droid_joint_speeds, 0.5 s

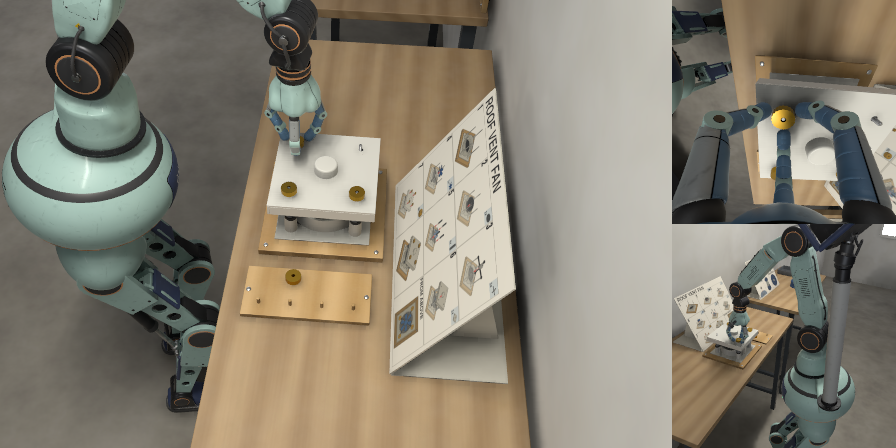R joints 22 6 130 5 38 17, 316 -130 133, 1 1 -100, 73 -68 0, 33, tips 0 -25 147, 21 12 147, -21 12 146. Torso joints 290. Base. Camera 160 -1111 1071, 15 62 -77, 98 -22 1

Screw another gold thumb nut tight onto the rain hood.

[0.00, 0.01, -0.02, 0.00, 0.03, -2.23, 0.77, 0.000, 0.000, 0.000, 0.000, 0.000, 0.000, 0.000, 0.000, 0.000, 0.000, 0.000, 0.000, 0.000]
